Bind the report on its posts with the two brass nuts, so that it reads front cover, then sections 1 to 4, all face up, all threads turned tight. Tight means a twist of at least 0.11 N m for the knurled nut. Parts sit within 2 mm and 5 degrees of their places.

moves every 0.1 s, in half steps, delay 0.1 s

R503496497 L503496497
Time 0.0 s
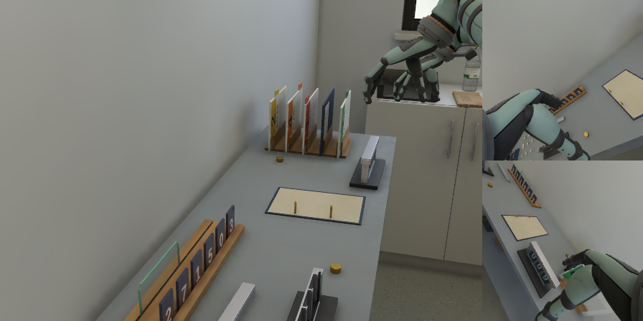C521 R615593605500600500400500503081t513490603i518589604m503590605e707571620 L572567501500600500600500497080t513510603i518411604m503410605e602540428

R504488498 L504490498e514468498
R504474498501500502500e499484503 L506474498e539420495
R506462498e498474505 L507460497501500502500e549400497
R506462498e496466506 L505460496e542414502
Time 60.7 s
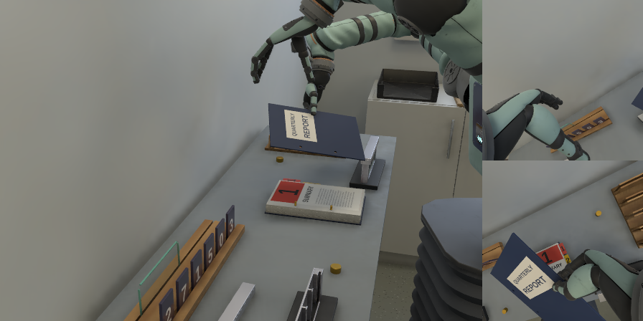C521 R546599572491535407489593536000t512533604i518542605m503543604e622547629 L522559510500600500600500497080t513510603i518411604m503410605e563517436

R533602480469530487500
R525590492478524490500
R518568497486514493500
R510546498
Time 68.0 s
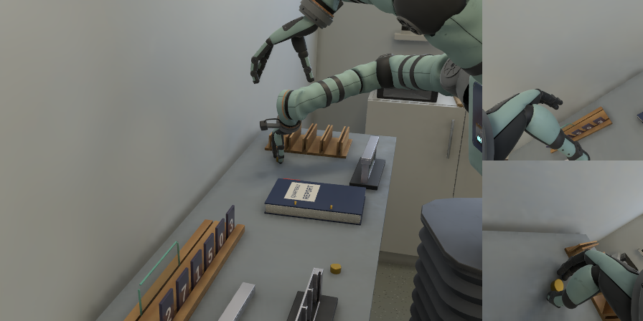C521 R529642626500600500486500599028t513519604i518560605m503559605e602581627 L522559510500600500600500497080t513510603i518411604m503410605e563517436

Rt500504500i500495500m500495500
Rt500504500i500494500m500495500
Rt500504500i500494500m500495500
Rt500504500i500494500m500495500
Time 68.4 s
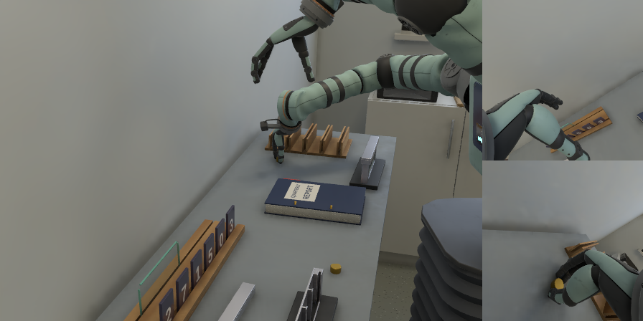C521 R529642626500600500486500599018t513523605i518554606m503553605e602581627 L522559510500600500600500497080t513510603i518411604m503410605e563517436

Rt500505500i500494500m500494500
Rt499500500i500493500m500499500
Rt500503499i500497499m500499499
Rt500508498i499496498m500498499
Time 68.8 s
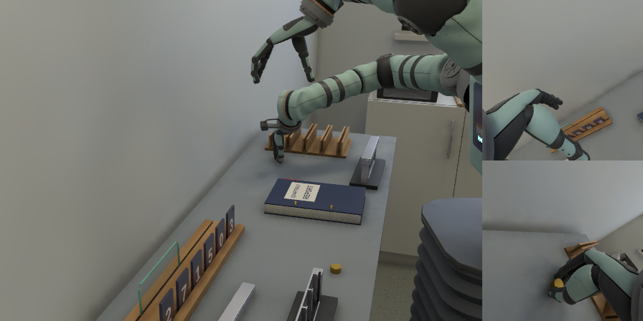C521 R529642626500600500486500599015t513523605i518550606m503551606e602581627 L522559510500600500600500497080t513510603i518411604m503410605e563517436

R501498497t501513496i499494497m500496498
R501488497t501513496i499493497
R503476497i500492497m501495498
R503456492500498500500
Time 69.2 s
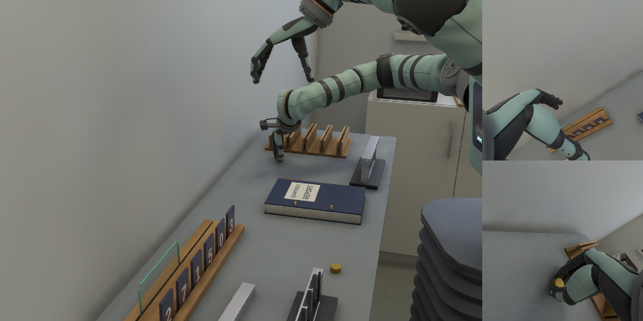C521 R529640625500600499486501599012t513525604i518550605m503551605e602579627 L522559510500600500600500497080t513510603i518411604m503410605e563517436

R503442481500494500500t501511497
R504434453500482500500
R504432422499472498500
R504440405498466496500
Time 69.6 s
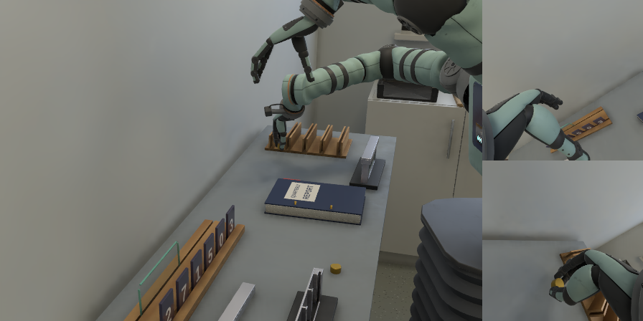C521 R530627616500600499473501596012t513525604i519550605m504551605e602573628 L522559510500600500600500497080t513510603i518411604m503410605e563517436

R503452397498462496500
R503462393497462497500
R503470388497462497500
R505476387497460499500
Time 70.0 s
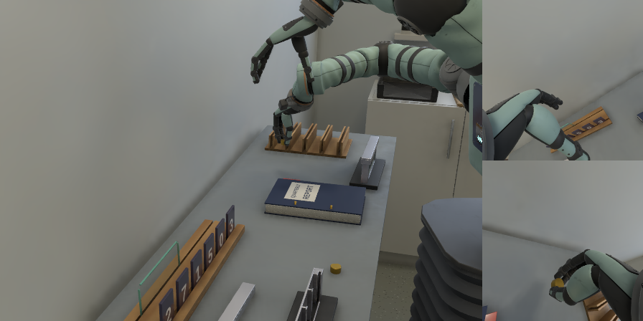C521 R530619592503600499447503585012t513525604i519550605m504551605e596572625 L522559510500600500600500497080t513510603i518411604m503410605e563517436

R507480387498460501500e452522472
R507486387500462500500e444528465
R506492385500462500500e443530461
R508500384498462501500
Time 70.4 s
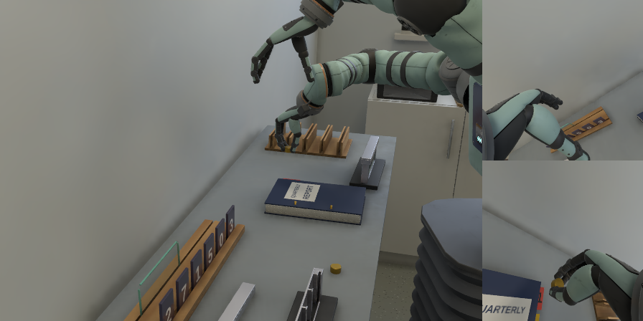C521 R531616568503600500424502565012t513525604i519550605m504551605e584577618 L522559510500600500600500497080t513510603i518411604m503410605e563517436

R510510388498462501500
R509524392499464503500
R509536401500466504500t502512497m500495498e464564444
R508542432500478504500e485566459
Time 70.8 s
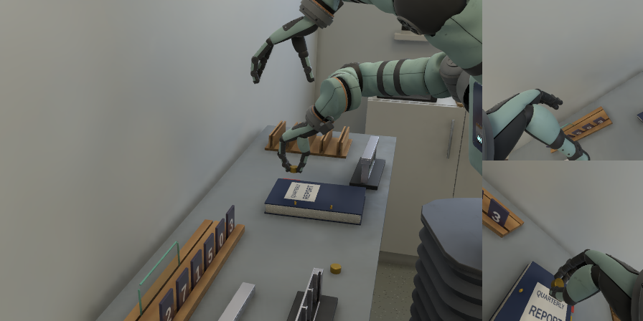C521 R532622544501600500409501541012t513525604i519550605m504551605e573587606 L522559510500600500600500497080t513510603i518411604m503410605e563517436

R505542465499490503500
R504532488
R505520496500498500500
R504508498
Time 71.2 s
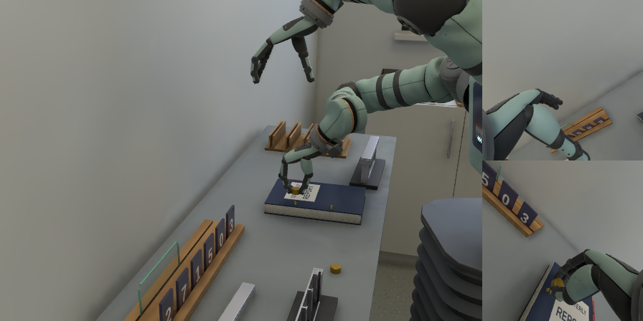C521 R533630540500600500407500537012t514525605i519550605m504550605e574594603 L522559510500600500600500497080t513510603i518411604m503410605e563517436

hold
hold
hold
hold
R501506502
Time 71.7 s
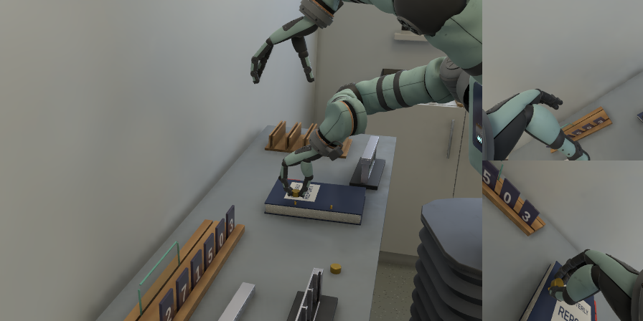C521 R533630540500600500407500537012t514525605i519550605m504550605e574595603 L522559510500600500600500497080t513510603i518411604m503410605e563517436

R502516504
R503514501
R502508499
R501504497
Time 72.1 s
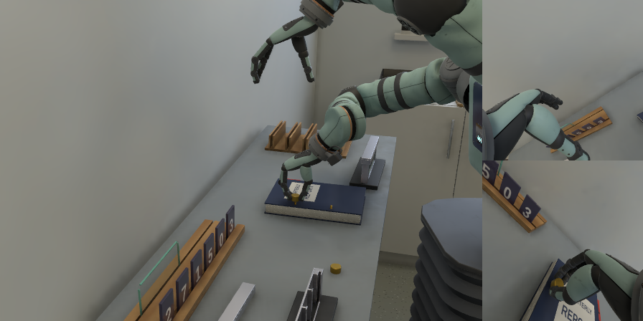C521 R533634540500600500407500537012t514525605i519550605m504550605e575597603 L522559510500600500600500497080t513510603i518411604m503410605e563517436

R501504497
R502504499
R502502499
hold
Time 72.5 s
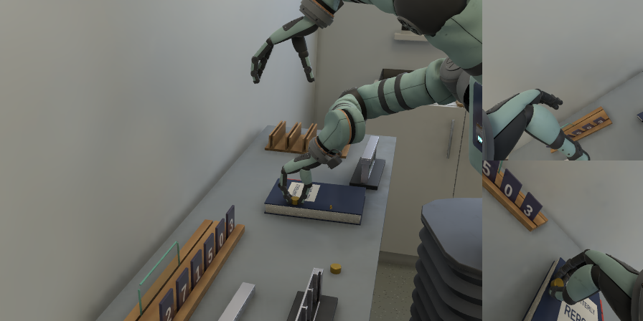C521 R533635540500600500407500537012t514525605i519550605m504550605e576598603 L522559510500600500600500497080t513510603i518411604m503410605e563517436

hold
Rt500506498i499496499m500498499 L512522486500510500500t500495501i500505501m500506500
R502496499t499500500i500499500m500500501 L522550474500520500500t500489501i500511501m500511500
R501488497t500499500i500501500m500501500 L531574459500530500500t500489501i500512501m500512500
R503480497t500499500i500502500m500502500 L540592451500538500500t500488500i500511500m500512500
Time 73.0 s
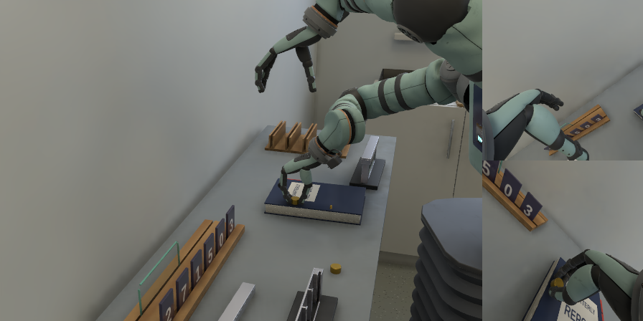C521 R533635540500600500407500537014t514523605i519550606m504551606e576598603 L525567506500600500599500487071t513503605i518420606m503418605e561523426

R503470497t500499500i500502500m500503500 L546600448501542497500t500489500i500511500m500512500
R503462501500502500500t500498500i500503500m500503500 L546600448501544497500t500499500i500499500m500501500
R501456519498508501500t500492500i500509500m500509500 L544602449500542500500t500488499i500507499m500504499
R500452541496514502500t499488500i500514500m500514500 L543602452500542500500t500498500i500502500m500503500
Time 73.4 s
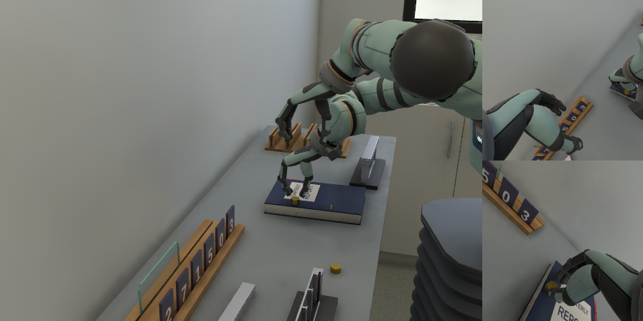C521 R533628541500600500408500538019t514522605i519553606m503554606e574592605 L534590495500600500590500455053t513494605i518427606m504428605e558540408

R498452568496524502500t499484500i499518500m500517500 L544602454499542498500t500496500i500504500m500505500
R498454590496532502500t499489500m500513500e537454552 L542604454499540498500t500491499i500506500m500503500
R500460600496536502500e548458554 L540606460499536498500t502474494i500517497m500507498
R499466602498536501500 L534604466500532500500t500496500i500504500m500503500
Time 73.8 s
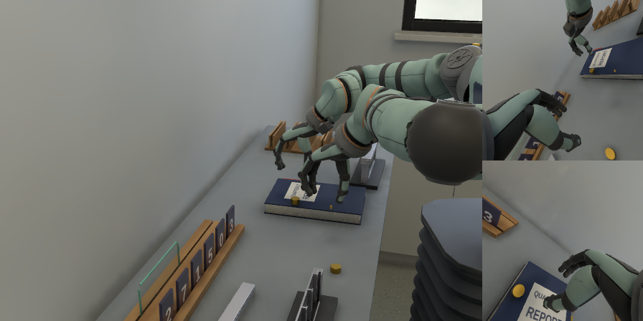C521 R532618557498600496417500556052t512507605i518572606m503572606e583582616 L543614485500600500571500430037t513484604i518435605m504433605e563559393

R496470606498536501500 L523584477500520500500t500509501i500495500m500499501
R496474604500536500500 L512562488t499515502i500491501
R498478605502536499500 L506542498
R498480605502534499500e544472523 L502528499500500500500
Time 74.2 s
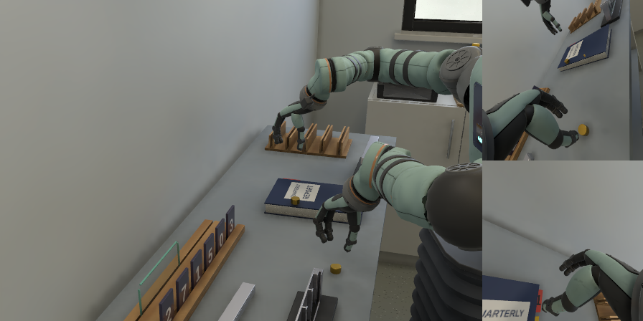C521 R531613581497600496436501576055t512505605i518573606m503573606e595571625 L547632480500600500562500422039t513486604i518435605m504434605e565571390

R496482606503534497500e535478516 L502512499
R496484606503536497500e529478512
R496482604506536498500 L500498500
R498482600506534498500
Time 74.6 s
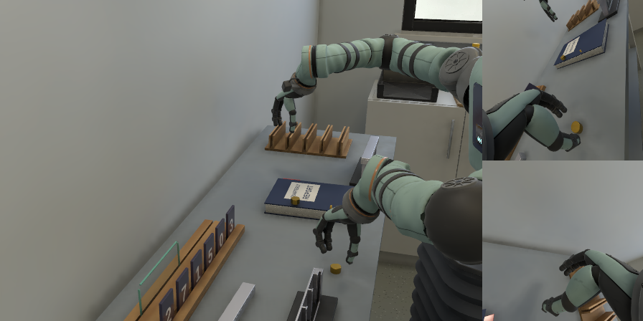C521 R530609605498600497459502591055t512505605i518573606m503573606e602566628 L547635481500600500562500422042t513488604i518434605m504433605e565572390

R499484581504528498500
R498488557504520498500
R500490530504510498500
hold
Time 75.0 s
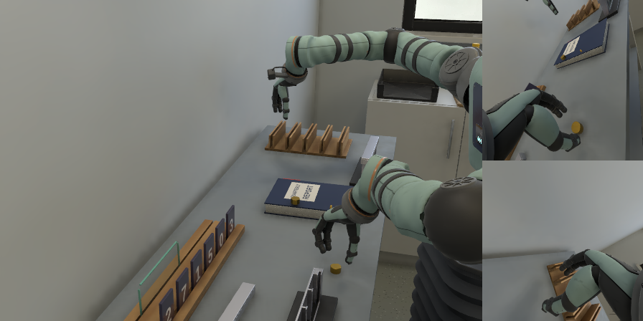C521 R529607621500600499477500597055t512505605i518573606m503573606e604563628 L547635481500600500562500422042t513488604i518434605m504433605e565573390

L503496497
hold
R501498497500500500500
L502498499
